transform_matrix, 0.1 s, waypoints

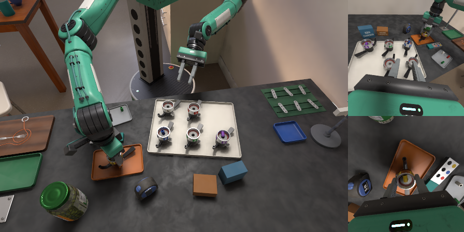R 556 -774 56, 0 0 -100, -100 4 0, 49. L 552 -399 149, 31 -81 -50, -93 -37 1, 34. Camera 902 -853 655, -41 46 -79, 74 67 0
right matrix: -0.036 -0.999 0.002 0.556 -0.999 0.036 -0.001 -0.774 0.001 -0.002 -1.000 0.056; gripper: 0.049
left matrix: 0.188 -0.931 0.314 0.552 -0.465 -0.365 -0.807 -0.399 0.865 0.006 -0.501 0.149; gripper: 0.034

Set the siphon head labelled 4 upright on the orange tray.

right matrix: -0.035 -0.999 0.001 0.556 -0.999 0.035 -0.005 -0.774 0.005 -0.002 -1.000 0.054; gripper: 0.066
left matrix: 0.181 -0.935 0.304 0.552 -0.464 -0.353 -0.812 -0.399 0.867 0.006 -0.498 0.150
